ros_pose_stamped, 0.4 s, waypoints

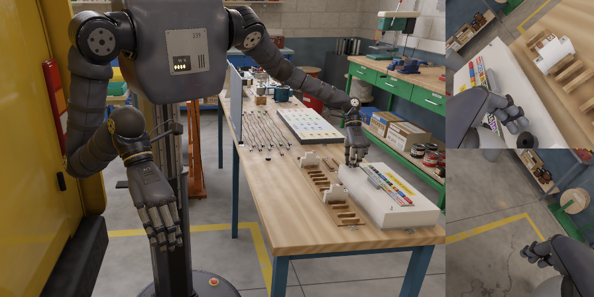R 405 -231 242, 0 0 -100, 100 0 0, 96, tips 15 -12 123, 21 106 124, 4 106 125, -13 107 122, -28 104 102. L 259 618 89, -1 0 -100, -86 51 1, 35, tips 15 -22 124, 24 -72 125, 6 -72 126, -10 -39 64, -22 -40 58. Base. Camera 926 -438 664, -75 51 -41, 56 83 0
right_pose: {position: {x: 0.4046, y: -0.2315, z: 0.2416}, orientation: {x: -0.707, y: -0.707, z: 0.000, w: 0.000}}
right_gripper: {position: 0.0960}
right_thumb: {thumb_x: 0.0149, thumb_y: -0.0121, thumb_z: 0.1231}
right_index: {index_x: 0.0211, index_y: 0.1057, index_z: 0.1242}
right_middle: {middle_x: 0.0040, middle_y: 0.1063, middle_z: 0.1253}
right_ring: {ring_x: -0.0125, ring_y: 0.1067, ring_z: 0.1216}
right_little: {little_x: -0.0282, little_y: 0.1044, little_z: 0.1022}
left_pose: {position: {x: 0.2590, y: 0.6183, z: 0.0888}, orientation: {x: 0.496, y: -0.868, z: -0.002, w: 0.007}}
left_gripper: {position: 0.0353}
left_thumb: {thumb_x: 0.0150, thumb_y: -0.0216, thumb_z: 0.1240}
left_index: {index_x: 0.0241, index_y: -0.0720, index_z: 0.1250}
left_middle: {middle_x: 0.0057, middle_y: -0.0719, middle_z: 0.1257}
left_ring: {ring_x: -0.0100, ring_y: -0.0393, ring_z: 0.0637}
left_little: {little_x: -0.0218, little_y: -0.0399, little_z: 0.0580}
base: {forward: 0.0000, left: 0.0000, turn_left: 0.000}

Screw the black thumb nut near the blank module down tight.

right_pose: {position: {x: 0.4045, y: -0.2316, z: 0.2416}, orientation: {x: -0.707, y: -0.707, z: 0.000, w: 0.000}}
right_thumb: {thumb_x: 0.0149, thumb_y: -0.0120, thumb_z: 0.1231}
left_pose: {position: {x: 0.2578, y: 0.6179, z: 0.0877}, orientation: {x: 0.755, y: -0.656, z: -0.004, w: 0.004}}
left_gripper: {position: 0.0364}
left_thumb: {thumb_x: 0.0153, thumb_y: -0.0216, thumb_z: 0.1240}
left_index: {index_x: 0.0239, index_y: -0.0729, index_z: 0.1250}
left_ring: {ring_x: -0.0099, ring_y: -0.0398, ring_z: 0.0656}
left_little: {little_x: -0.0208, little_y: -0.0398, little_z: 0.0593}
